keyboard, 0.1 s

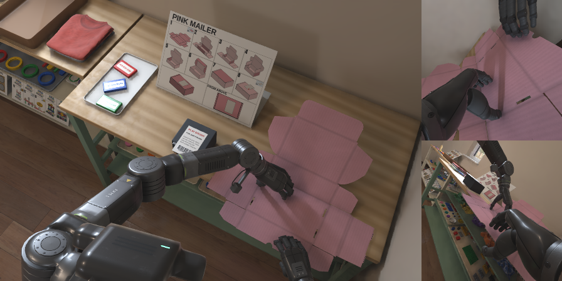R 228 1178 340, -13 84 52, -20 -54 82, 52, tips 15 13 124, 21 81 125, 4 81 125, -12 81 122, -27 83 110. L 217 1167 549, 10 98 16, -90 2 45, 75, tips 11 -6 125, 21 -96 126, 4 -96 125, -12 -97 122, -27 -97 106. Base. Camera 1924, 1 84 54, 100 -1 0

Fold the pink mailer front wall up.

L> z19 thumb 1 2 0
